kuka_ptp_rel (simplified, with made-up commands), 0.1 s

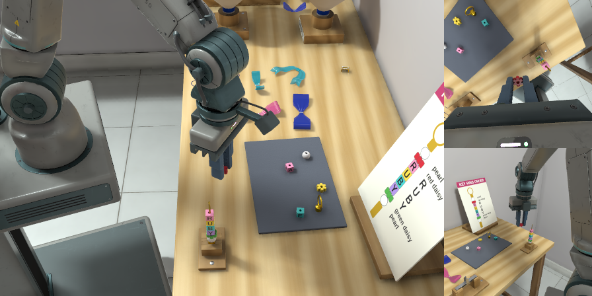R joints 13 13 -38 115 10 55 -7, 346 -299 159, 1 0 -100, -75 -66 0, 18. Torso joints 438. Camera 166 -871 798, 21 68 -70, 95 -32 -2

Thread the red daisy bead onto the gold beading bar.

PTP_REL {A1 1.88, A2 0.36, A3 -0.55, A4 -0.66, A5 0.35, A6 0.48, A7 -2.51}
GRIP(0.0)
